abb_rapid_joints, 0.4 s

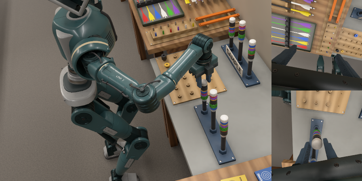R joints 92 64 -82 97 -87 99 -77, 463 -349 990, 1 1 -100, 94 35 1, 37. L joints 136 38 -123 69 -57 101 -156, 507 303 1176, 0 0 -100, 0 -100 0, 110. Torso joints 362. Base. Camera 139 -1327 2049, 3 70 -72, 97 -20 -16
T_ROB_R: MoveAbsJ [92.5,63.9,-82.3,97.3,-87.4,98.9,-76.8], vmax, fine, tool0;
T_ROB_R: g_MoveTo 36.7;
T_ROB_L: MoveAbsJ [136.3,37.9,-123.1,69.2,-56.9,101.4,-155.9], vmax, fine, tool0;
T_ROB_L: g_MoveTo 110.0;
Set_torso [362.2];
Set_base [0.0,0.0,0.0];

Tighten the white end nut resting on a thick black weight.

T_ROB_R: MoveAbsJ [92.4,63.8,-82.6,97.3,-87.6,98.8,-125.9], vmax, fine, tool0;
T_ROB_L: MoveAbsJ [136.2,38.1,-123.2,69.5,-57.0,101.1,-155.8], vmax, fine, tool0;
Set_torso [364.2];
